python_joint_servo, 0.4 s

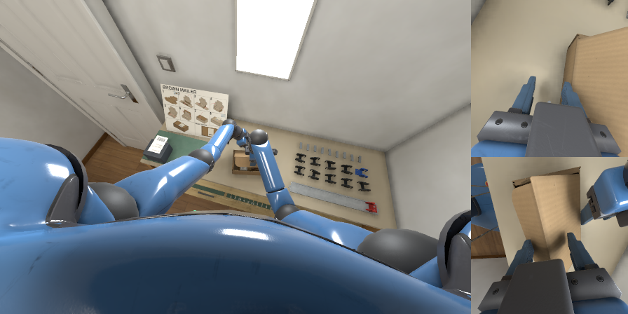R joints -26 12 95 -2 -101 -70, 482 -26 993, 10 1 -99, 99 9 10, 65. L joints -11 35 36 38 -66 -88, 609 -9 913, 5 -58 -81, -100 -10 0, 50. Torso joints 845. Base. Head 9 63. Camera 92 10 1751, 45 7 -89, 15 -99 0
right.servo_j([-0.457, 0.202, 1.656, -0.035, -1.763, -1.216])
right.gripper.move(0.065)
left.servo_j([-0.184, 0.610, 0.629, 0.661, -1.144, -1.543])
left.gripper.move(0.050)
torso.move(0.845)
base.move(0.000, 0.000, 0.000)
head.move(0.151, 1.099)

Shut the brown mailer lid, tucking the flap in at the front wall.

right.servo_j([-0.446, 0.223, 1.582, -0.035, -1.706, -1.226])
right.gripper.move(0.064)
left.servo_j([-0.188, 0.607, 0.639, 0.653, -1.157, -1.526])
